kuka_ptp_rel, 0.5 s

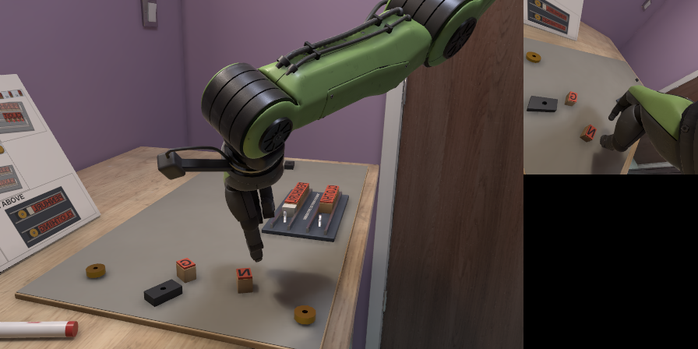R joints 24 32 48 -107 117, 354 -518 74, -16 10 -98, -80 -60 7, 19, tips 15 23 124, 15 71 125, 6 43 74, -10 40 66. Torso joints 936. Base. Camera 804 -269 320, -85 -45 -29, -47 88 0

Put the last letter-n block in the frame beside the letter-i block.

PTP_REL {A1 -0.13, A2 0.02, A3 0.21, A4 -0.14, A5 0.04}
GRIP(18.8)
SET_base({forward 0.0, left 0.0, turn_left 1.59})
